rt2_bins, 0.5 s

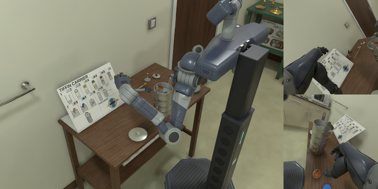R 337 -101 180, -16 24 -96, 53 84 12, 39, tips 15 10 124, 15 84 126, 6 44 74, -10 40 66, -21 39 59. L 374 364 356, 41 -28 -87, -71 50 -50, 96, tips 15 28 114, 21 -121 115, 4 -122 116, -13 -122 112, -28 -118 91. Base. Camera -492 1180 1255, 53 -58 -62, -74 -67 0

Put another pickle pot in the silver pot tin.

0 127 112 56 133 174 104 150 128 128 128 128 128 128 128 128 128 128 128 128 128 128 128 128 128 128 128 128 128 0 128 128 128 128 128 128 128 128 128 128 128 128 128 128 128 128 128 128
